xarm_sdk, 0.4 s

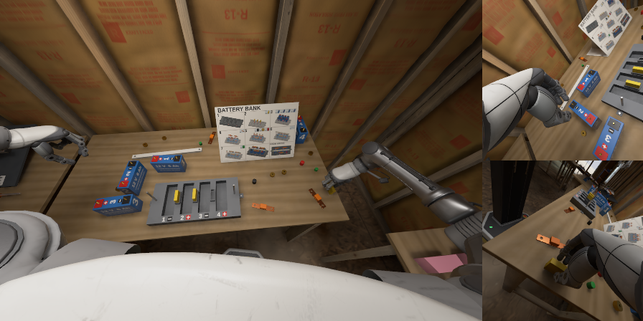R 511 -403 39, 0 0 -100, -23 97 0, 26, tips 15 29 134, 25 72 135, 7 72 135, -11 43 72. L 386 575 332, 0 0 -100, -96 30 0, 22, tips 15 -31 134, 25 -69 136, 7 -70 135, -11 -43 71. Base. Head 5 55. Camera 126 7 758, 57 5 -82, 9 -100 0
right.set_servo_cartesian([510.8, -403.3, 39.1, -180.0, -0.2, -166.8])
right.set_gripper_position(214)
right.move_thumb(15.1, 29.4, 134.1)
right.move_index(25.2, 71.8, 135.3)
right.move_middle(6.6, 71.5, 135.3)
right.move_ring(-11.0, 43.5, 71.6)
left.set_servo_cartesian([385.6, 575.0, 332.4, 179.9, 0.2, -107.2])
left.set_gripper_position(183)
left.move_thumb(15.4, -31.2, 134.1)
left.move_index(25.5, -69.5, 135.7)
left.move_middle(6.6, -70.0, 135.1)
left.move_ring(-10.7, -43.2, 71.0)
base.move(0.0, 0.0, 0.0)
head.move(5.3, 55.1)

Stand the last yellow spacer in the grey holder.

right.set_servo_cartesian([511.4, -403.6, 34.4, -179.9, 0.2, -166.9])
right.set_gripper_position(97)
right.move_thumb(16.7, 37.0, 134.1)
right.move_index(25.2, 63.9, 135.3)
right.move_middle(6.6, 62.8, 135.3)
right.move_ring(-11.0, 42.7, 71.7)
left.set_servo_cartesian([385.4, 575.0, 332.4, 179.9, 0.1, -107.2])
left.set_gripper_position(181)
left.move_thumb(15.3, -31.4, 134.1)
left.move_index(25.5, -69.4, 135.8)
left.move_middle(6.6, -70.3, 135.5)
left.move_ring(-10.8, -43.2, 71.1)
base.move(-0.1, 0.1, 0.0)
head.move(5.4, 55.1)
